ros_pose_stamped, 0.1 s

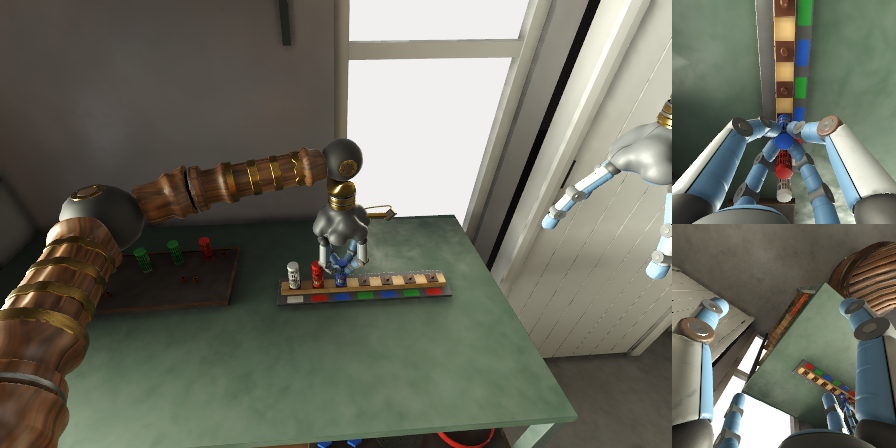R 627 -441 313, 0 0 -100, 0 100 0, 195, tips 0 -110 179, 109 0 179, 0 109 179, -109 0 179. L 701 51 97, 1 -1 -100, -58 -82 0, 20, tips 0 19 178, 19 0 178, 0 -20 177, -20 0 177. Base. Camera 122 7 664, 79 8 -61, 10 -99 0
right_pose: {position: {x: 0.6266, y: -0.4412, z: 0.3128}, orientation: {x: 0.000, y: -1.000, z: -0.001, w: 0.001}}
right_gripper: {position: 0.1954}
right_thumb: {thumb_x: 0.0000, thumb_y: -0.1096, thumb_z: 0.1789}
right_index: {index_x: 0.1094, index_y: 0.0000, index_z: 0.1790}
right_middle: {middle_x: 0.0000, middle_y: 0.1094, middle_z: 0.1790}
right_ring: {ring_x: -0.1094, ring_y: 0.0000, ring_z: 0.1790}
left_pose: {position: {x: 0.7009, y: 0.0511, z: 0.0973}, orientation: {x: 0.953, y: -0.302, z: 0.004, w: 0.004}}
left_gripper: {position: 0.0198}
left_thumb: {thumb_x: 0.0000, thumb_y: 0.0195, thumb_z: 0.1777}
left_index: {index_x: 0.0191, index_y: -0.0001, index_z: 0.1778}
left_middle: {middle_x: 0.0003, middle_y: -0.0199, middle_z: 0.1773}
left_ring: {ring_x: -0.0201, ring_y: -0.0002, ring_z: 0.1772}
base: {forward: 0.0000, left: 0.0000, turn_left: 0.000}

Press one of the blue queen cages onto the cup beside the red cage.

right_pose: {position: {x: 0.6273, y: -0.4412, z: 0.3126}, orientation: {x: 0.000, y: -1.000, z: 0.000, w: 0.002}}
left_pose: {position: {x: 0.7005, y: 0.0515, z: 0.0862}, orientation: {x: 0.953, y: -0.302, z: 0.002, w: 0.004}}
left_gripper: {position: 0.0050}
left_thumb: {thumb_x: -0.0010, thumb_y: 0.0016, thumb_z: 0.1675}
left_index: {index_x: -0.0087, index_y: 0.0010, index_z: 0.1600}
left_middle: {middle_x: 0.0013, middle_y: 0.0069, middle_z: 0.1605}
left_ring: {ring_x: 0.0068, ring_y: -0.0008, ring_z: 0.1603}
